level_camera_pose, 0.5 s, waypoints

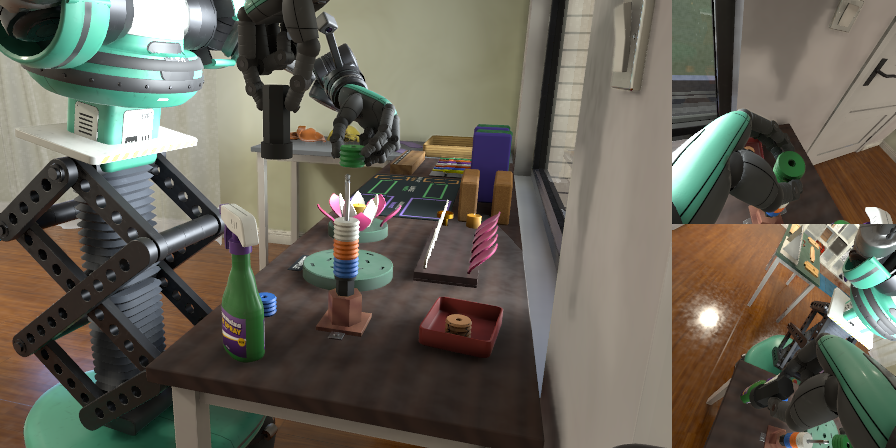R -59 32 568, -2 100 -1, -90 -1 44, 10, tips 16 29 124, 16 63 125, 6 45 63, -10 43 56, -22 42 51. L 29 115 769, -31 63 -71, -92 -2 39, 30, tips 15 -22 125, 24 -66 125, 6 -67 125, -10 -43 56, -22 -42 51. Base. Camera 370, 0 28 96, 100 -2 0
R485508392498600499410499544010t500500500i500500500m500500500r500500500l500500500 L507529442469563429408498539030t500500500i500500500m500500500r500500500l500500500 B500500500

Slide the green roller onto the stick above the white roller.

R485508392499600499410499544000t500511497i501490497m500499500l501499500 L506529440469564430408497539015t502481496i499510497m500508497l501500501
